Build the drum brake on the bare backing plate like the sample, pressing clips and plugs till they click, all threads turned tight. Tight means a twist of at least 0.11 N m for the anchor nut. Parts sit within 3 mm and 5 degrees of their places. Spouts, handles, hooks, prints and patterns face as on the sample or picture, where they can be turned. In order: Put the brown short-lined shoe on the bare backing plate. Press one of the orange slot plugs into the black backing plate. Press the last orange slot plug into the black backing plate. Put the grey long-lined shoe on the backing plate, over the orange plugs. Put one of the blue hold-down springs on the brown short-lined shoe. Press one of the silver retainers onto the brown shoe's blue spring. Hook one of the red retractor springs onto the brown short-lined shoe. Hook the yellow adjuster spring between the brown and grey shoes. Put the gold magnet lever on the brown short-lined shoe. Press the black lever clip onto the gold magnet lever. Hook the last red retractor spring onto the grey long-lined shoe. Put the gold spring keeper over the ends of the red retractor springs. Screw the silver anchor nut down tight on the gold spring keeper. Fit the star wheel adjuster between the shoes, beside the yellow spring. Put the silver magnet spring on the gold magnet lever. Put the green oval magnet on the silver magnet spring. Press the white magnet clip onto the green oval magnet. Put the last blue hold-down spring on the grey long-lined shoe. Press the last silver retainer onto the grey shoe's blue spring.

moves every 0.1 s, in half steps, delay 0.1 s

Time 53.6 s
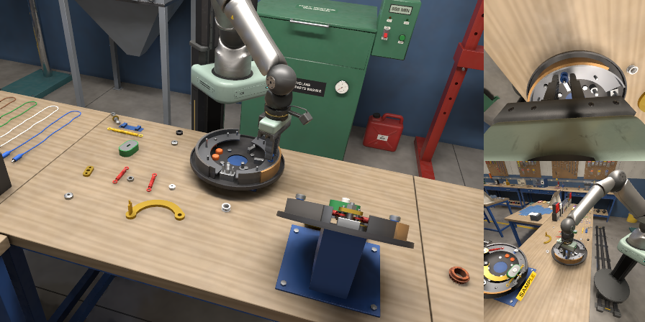C534 R533656492500600500449500414021e489553557

R430460537500522500500e462454553
R411486548500526500500e457460552
R403500550500528500500e459462555
R404500552500530500500e466466555
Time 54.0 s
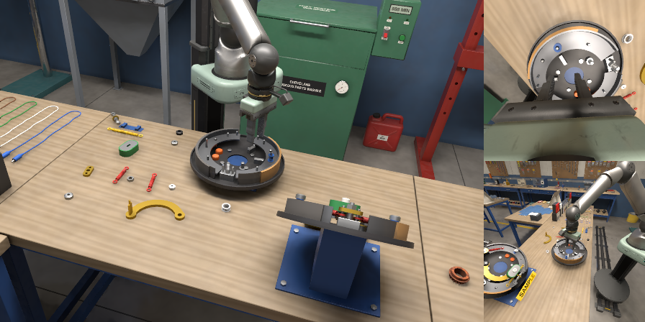C534 R518647499500600500436499423039e481542569

R404500552502530499500e471468554
R402500553501528502500e472472553
R402500553501528502500e475474553
R404500552500530500500
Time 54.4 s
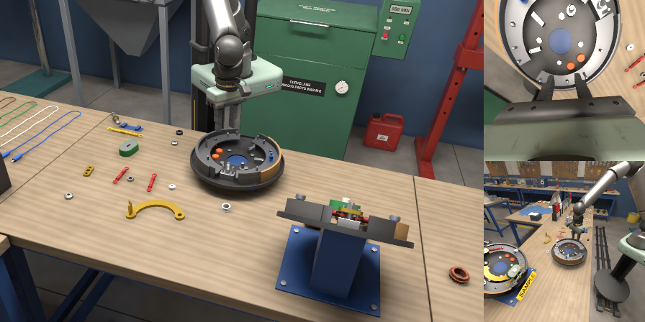C534 R496647511499600500421499439039e474535581

R404502552502530499500
R404504552502528499500
R404516549500528500500
R411530548501528502500
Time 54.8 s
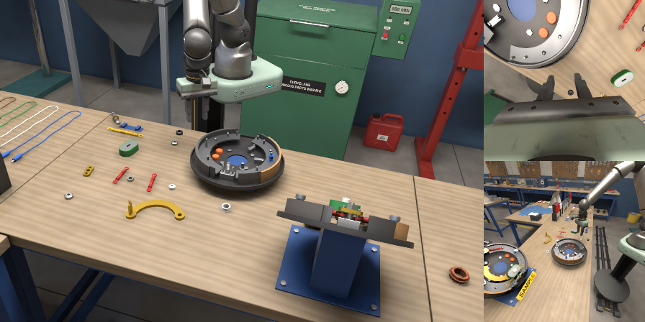C534 R475647522500600500409500459039e470531592

R432556536501520502500e463518497
R457578522500512500500
R480580510500506500500
R495568504
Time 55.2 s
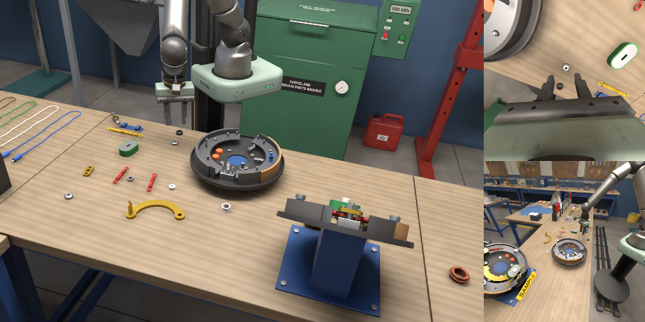C534 R459659531500600500403500474039e462534592

R500548500
R500528500
R500512500
R500504500
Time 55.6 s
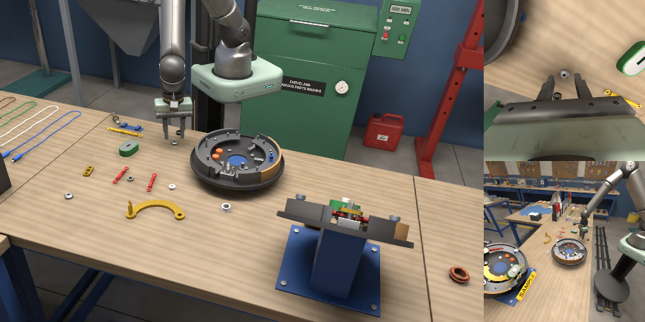C534 R458671531500600500403500475039e459539585

hold
hold
hold
R500512500
R500524500
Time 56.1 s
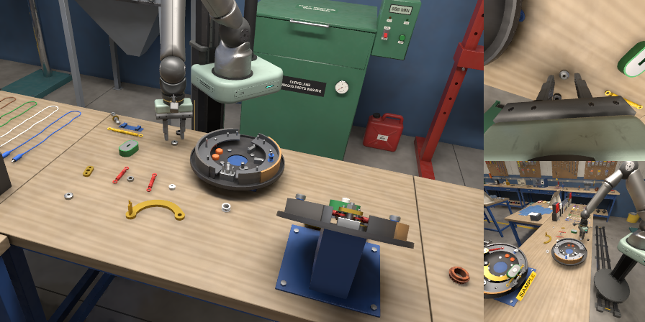C534 R458671531500600500403500475039e459540585

R500524500
R500516500
hold
R500502500
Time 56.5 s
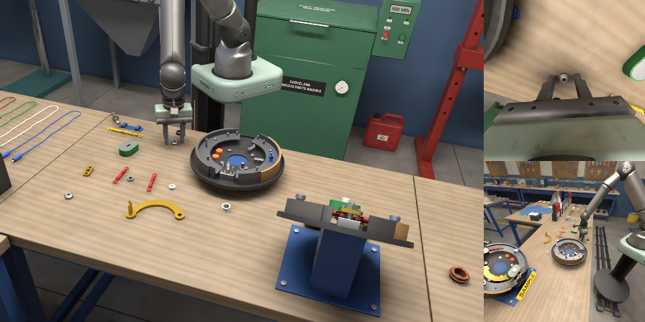C534 R458676531500600500403500475039e459542582

R501500502500500500460
hold
hold
hold
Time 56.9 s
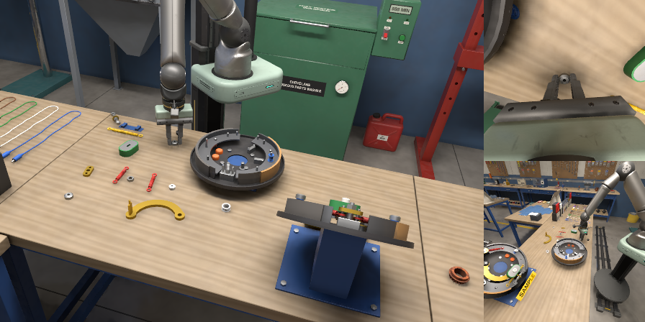C534 R459676531500600500403500475020e459542582

hold
hold
R500482500
R503460498
R517434490
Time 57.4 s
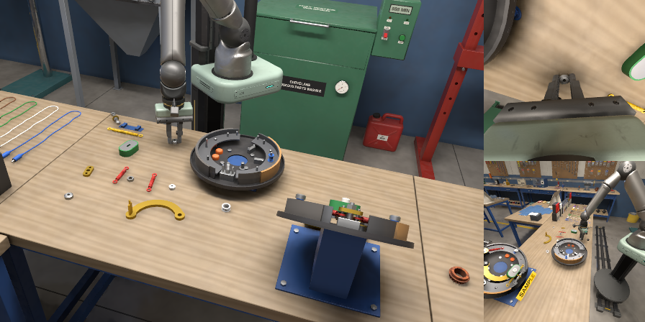C534 R459673531500600500403500475020e459541583

R534416482
R556422471e535468524
R573438461
R583456454
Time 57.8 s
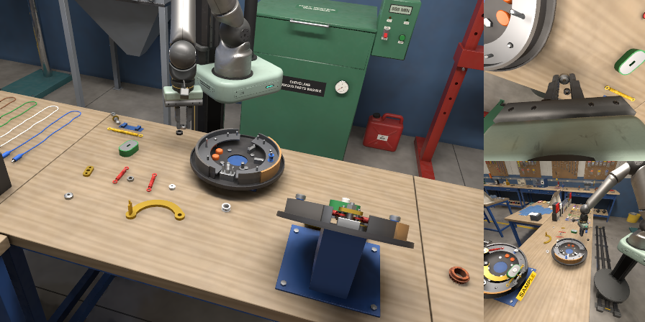C534 R468657526500600500403500475020e466534589

R591470452
R595482450
R596490448
R595496450499502498500e529518456
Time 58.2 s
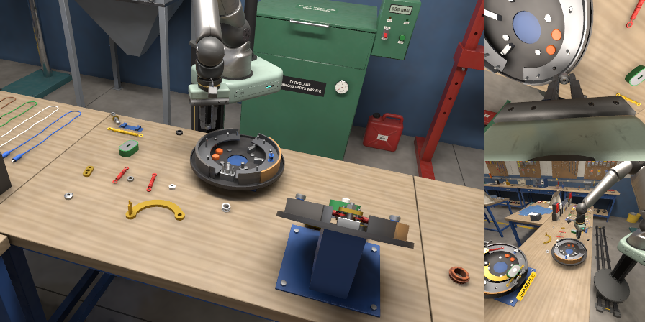C534 R489650515499600501403500475020e475533584

R595498450e528522454
R595500450e534526452
R595502450e540528450
R592500449e541530452
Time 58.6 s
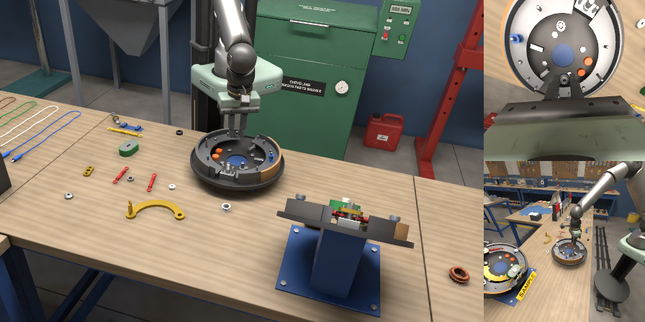C534 R510650504500600500403500476020e482538574

R589500452e542532456
R576500458e540530463
R561500467e533524471
R539500479e520516480
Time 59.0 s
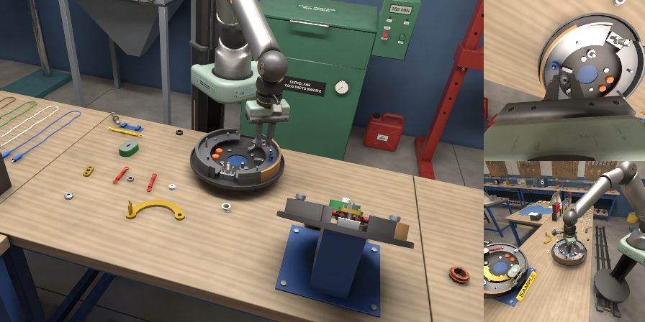C534 R529650494500600500403500476020e491545564

R523500488
R511500494
hold
hold
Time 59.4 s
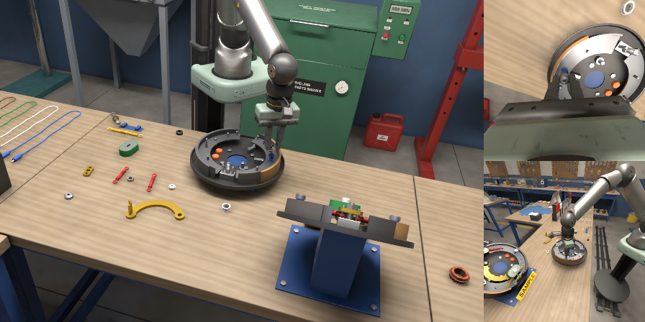C534 R533650491500600500403500476020e495547561

hold
hold
R500504500
R500510500
R500512500
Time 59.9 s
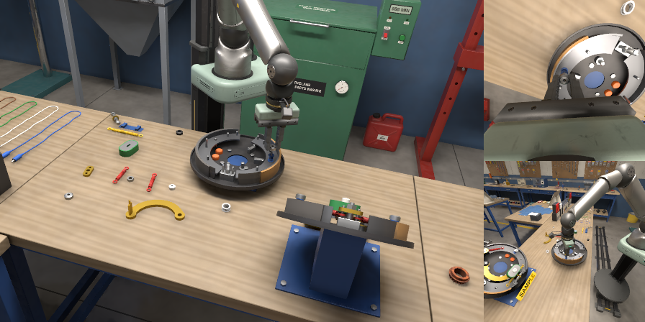C534 R533651491500600500403500476020e495547561

R500512500
R500512500
R500512500
R501512502
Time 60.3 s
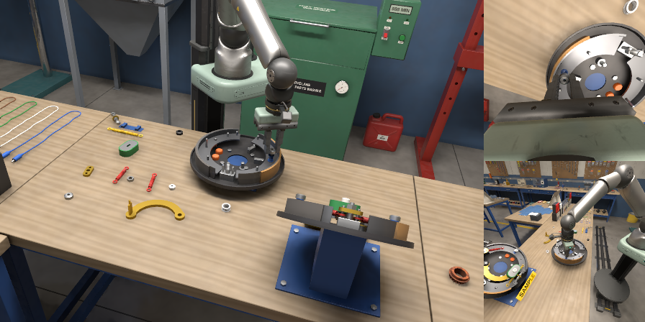C534 R533654491500600500403500476020e495549560

R501512502
R500514500
R500516500
R500524500
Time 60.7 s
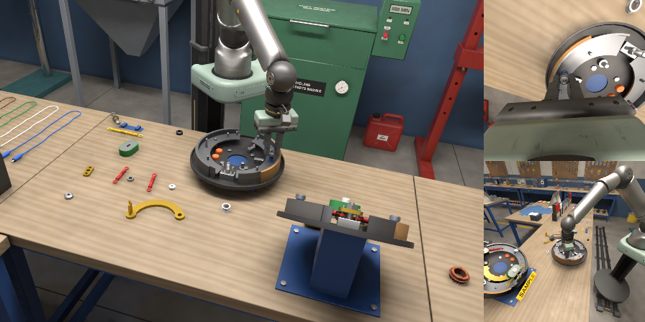C534 R533655492500600500403500476019e495549559

R500528500
R500530500
hold
hold
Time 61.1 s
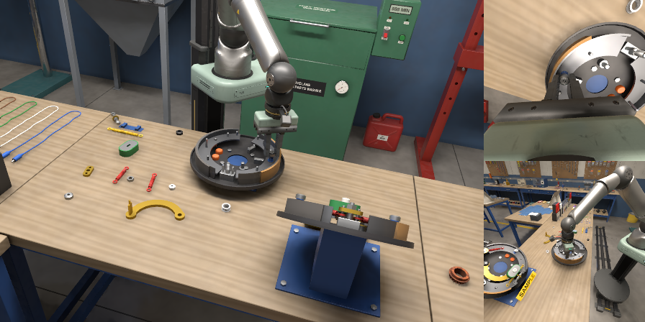C534 R533656491500600499403500476019e495550558

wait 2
R500516500
R500508500
R500502500
R500498500
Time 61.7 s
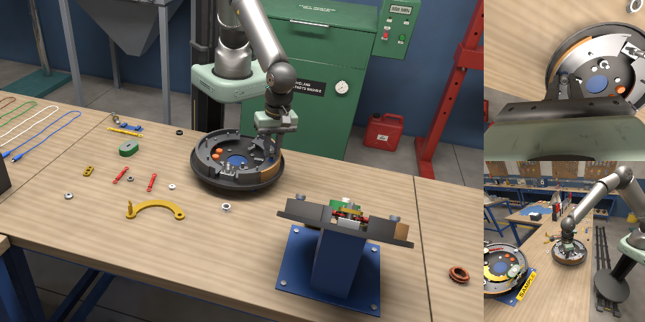C534 R533656491500600500403500476019e495550559

R500496500
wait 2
R500496500500500500510
R500496500500500500508
hold
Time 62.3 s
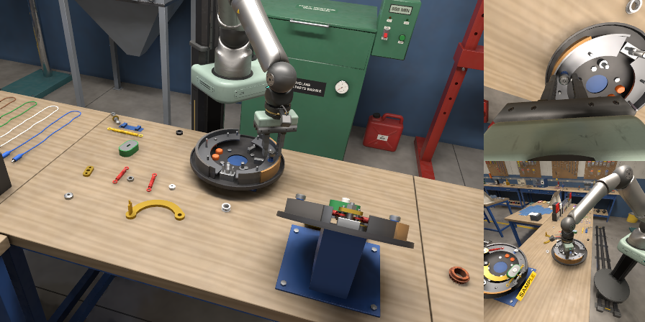C534 R533656491500600499403500476029e495549559

hold
hold
hold
R497484500
R489470498501500502504
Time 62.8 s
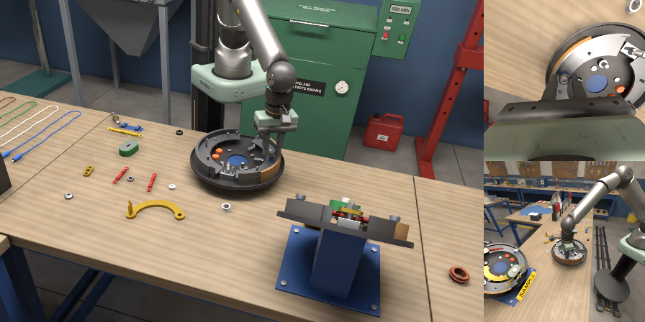C534 R533655491500600500403500476027e495549559

R458466491500504500500
R427472482500508500500e460494513
R408482476500510500500
R404496474502510499500
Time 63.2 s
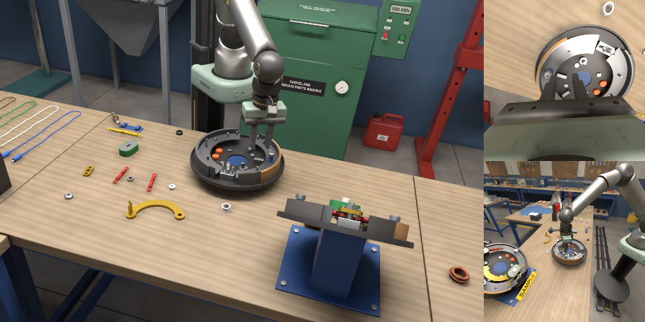C534 R521648489500600500402500479031e491547562

R402502476502510499500
R402500476500510500500
R402500476498510501500
R401502474498510501500
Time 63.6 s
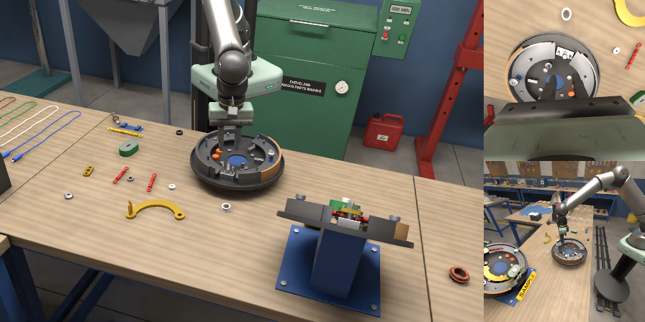C534 R500648483500600500401500487031e482549562

R402502476500510500500e458524494
R402506476501510502500e456530491
R404512474500508500500
R407518475500508500500
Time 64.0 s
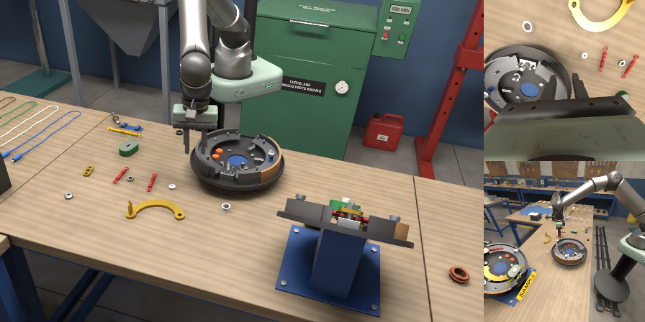C534 R478649477500600500400500495031e472554561

R408528476500510500500
R412538478498510501500
R423552480498508501500
R438562484500506500500
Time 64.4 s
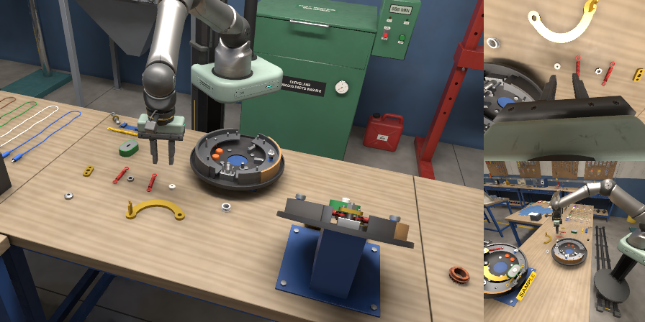C534 R457656472500600500400500502031e465564557

R460564490500504500500
R479554495
R492538496
R497524500
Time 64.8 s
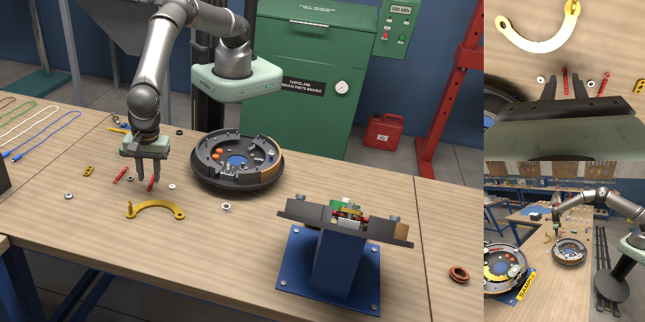C534 R450669470501600500400500504031e461575553

R500510500
hold
hold
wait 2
R500514500
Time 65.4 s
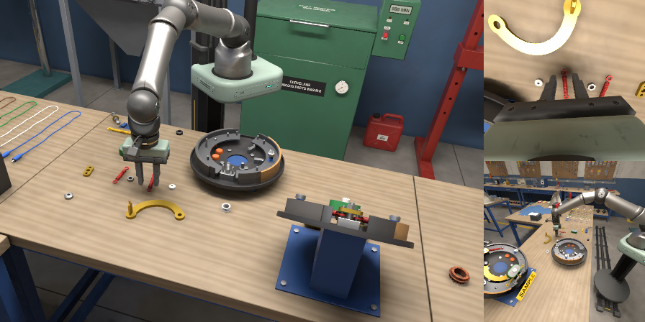C534 R450671470500600500400500504031e461577552

R500524500
R500524500
R500516500
hold
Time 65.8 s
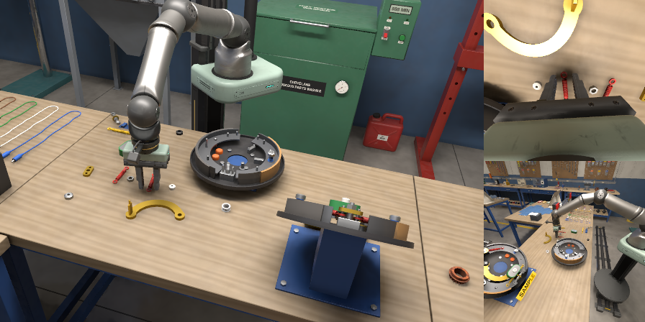C534 R450675470500600500400500504031e461579552

R500504500
R500500500500500500469
hold
hold
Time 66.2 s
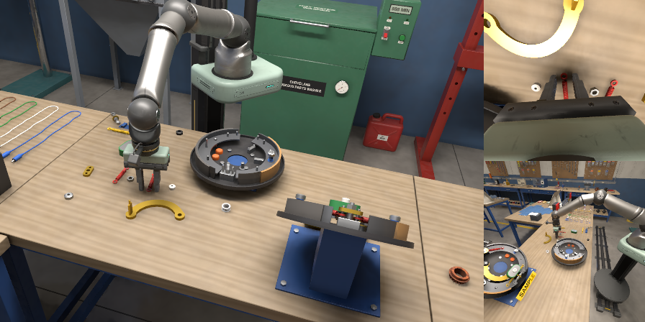C534 R450676470500600500400500504025e461580551

hold
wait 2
R501488504500506500500e498490507
R503476510500514500500e497478512
R508478524500532500500e500462517
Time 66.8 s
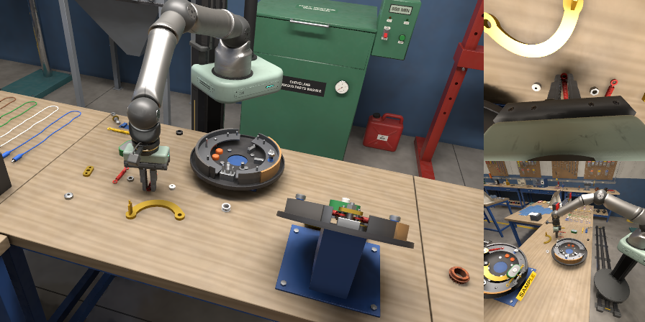C534 R450675470500600500400500506012e461579552

R513486538500552500500
R515494546500560500500
R513498548502562499500
R513500548502564499500
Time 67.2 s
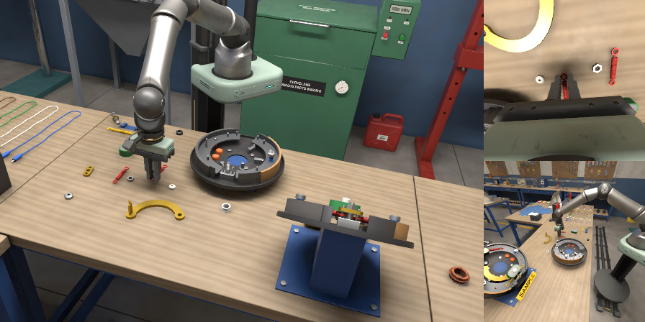C534 R452672478500600500408500540012e462568556

R513500548500564500500
R513500545500562500500
R511500542502558499500
R509500536502548499500e511474514
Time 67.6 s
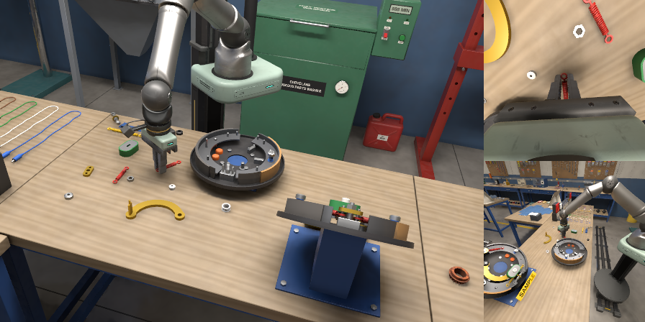C534 R455672488500600500438500579012e467559560

R509500528500536500500
R506500518500524500500
R504498509500514500500
R501500504500508500500
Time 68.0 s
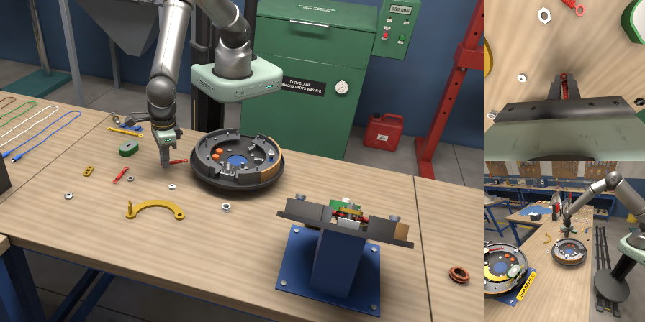C534 R457672495500600500464500593012e469554562

hold
hold
hold
R500510500
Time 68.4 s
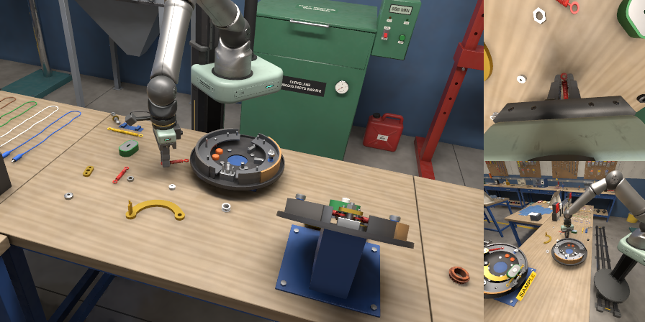C534 R457672495500600500467500594012e470554562

R500520500
R500520500
R503512500
R516506505
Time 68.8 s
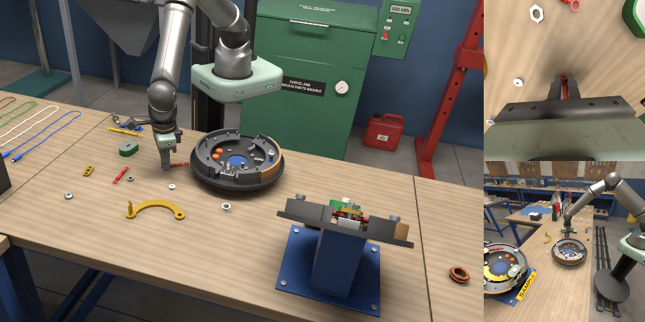C534 R457675495500600500467500594012e469555561

R531502512
R538498514
R540498513
R538500514
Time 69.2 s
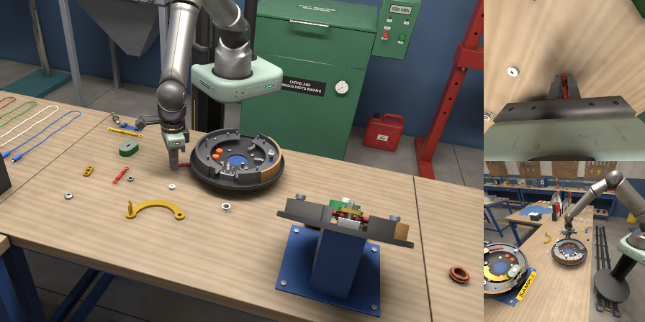C534 R464676498500600500467500594012e473553561

R534500515
R515500521
R497500530
R488500531
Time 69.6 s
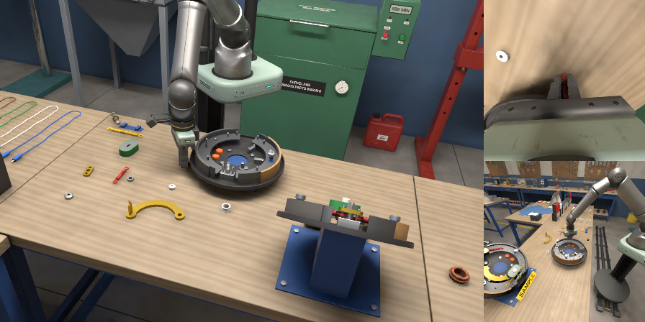C534 R469676502500600500467500594012e476551562

R488500531
R488500534e486488518
R488500534
R489500533
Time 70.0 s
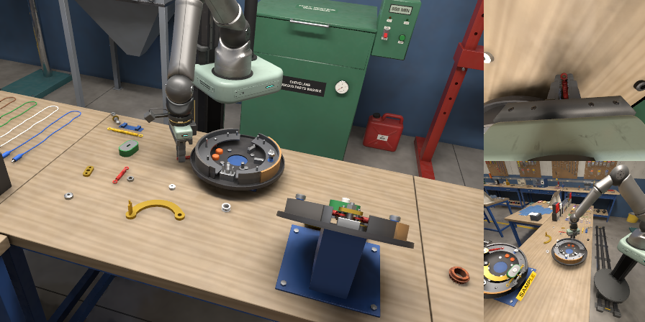C534 R466676509500600500467500594012e474548566

R490500527
R488500514
R489498498
R494488495
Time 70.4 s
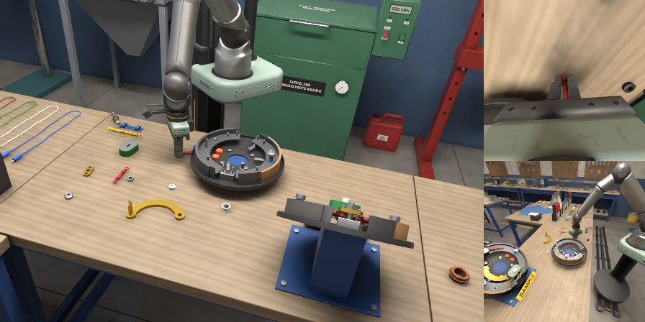C534 R464676514500600500467500594012e473545569

R499476498
R502462499
R502458499
R500472500
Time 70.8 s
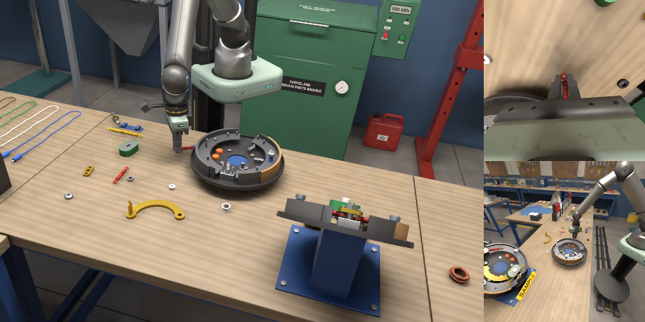C534 R463669513500600500467500594012e473543571

R500490500
hold
hold
R500482500
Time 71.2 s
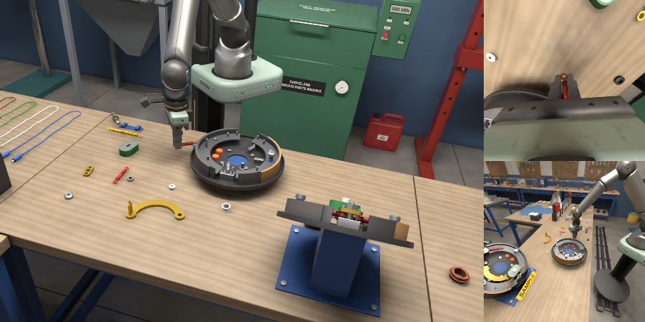C534 R463667513500600500467500594012e474541573

R502458499
R508432491
R522418479
R548438457e524490505
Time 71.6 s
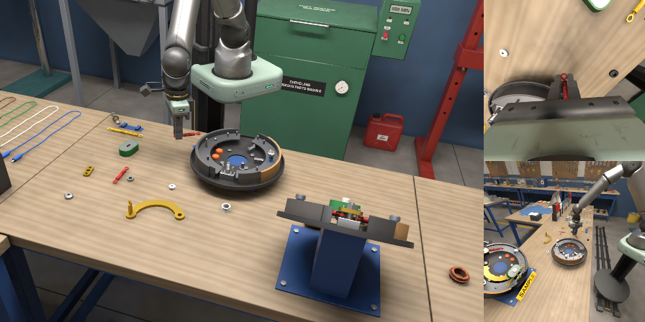C534 R465656512500600499467501594012e476537577

R571468438500502500500e525510477
R579490429e531522457
R584496428500502500500e534528452
R582500429500502500500e533534451
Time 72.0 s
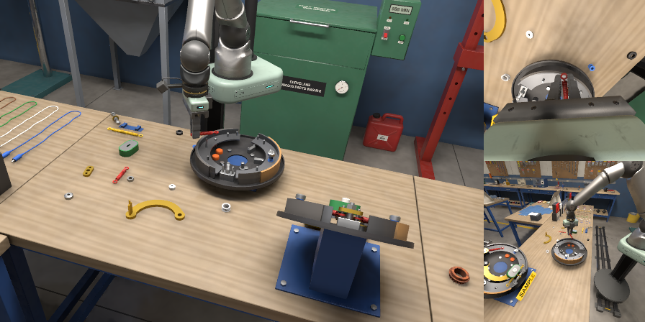C534 R480649498500600500468500595012e482538574

R581502428500502500500e535538449
R581500428500504500500e536540451
R576500431
R564504442
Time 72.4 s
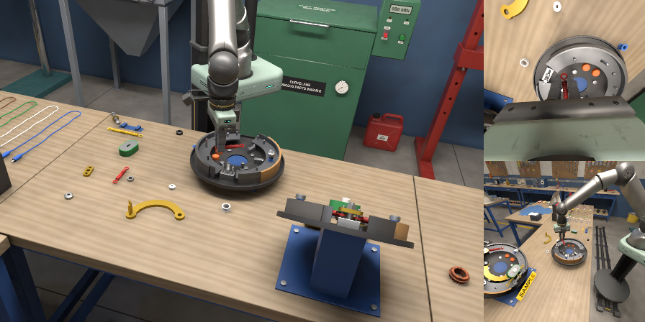C534 R499649482500600501470499595012e490546562

R551508455
R530512473
R510516490
hold
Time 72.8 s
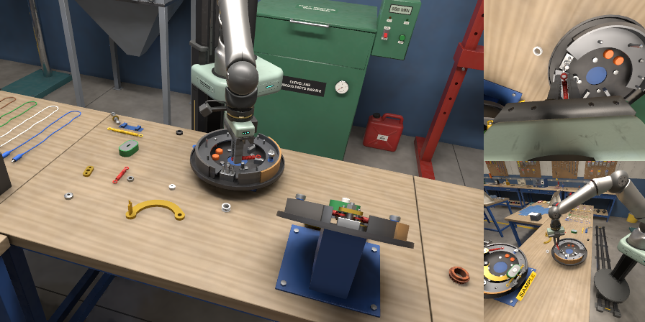C534 R508651474500600501470499595012e497554555

R500504500
R501500502500502500500
hold
R500500500
